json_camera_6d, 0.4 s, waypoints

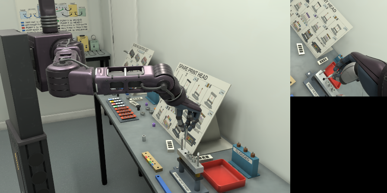R 125 95 865, 3 94 33, 85 -19 49, 5, tips 12 30 105, 20 47 105, 4 47 105, -9 36 47, -19 35 43. Base. Camera 559, -3 -94 -33
{"arm": {"position": [0.125, 0.095, 0.865], "rotation": [-0.524, -0.269, 0.808, 0.851, -0.194, 0.488], "gripper": 0.005, "thumb": [0.012, 0.030, 0.105], "index": [0.020, 0.047, 0.105], "middle": [0.004, 0.047, 0.105], "ring": [-0.009, 0.036, 0.047], "little": [-0.019, 0.035, 0.043]}, "base": [0.000, 0.000, 0.000]}

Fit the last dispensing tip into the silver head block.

{"arm": {"position": [0.126, 0.102, 0.867], "rotation": [-0.523, -0.269, 0.809, 0.852, -0.194, 0.486], "gripper": 0.000, "thumb": [0.012, 0.040, 0.102], "index": [0.020, 0.045, 0.104], "middle": [0.004, 0.039, 0.101], "ring": [-0.009, 0.036, 0.048], "little": [-0.018, 0.035, 0.043]}, "base": [0.000, 0.000, 0.000]}
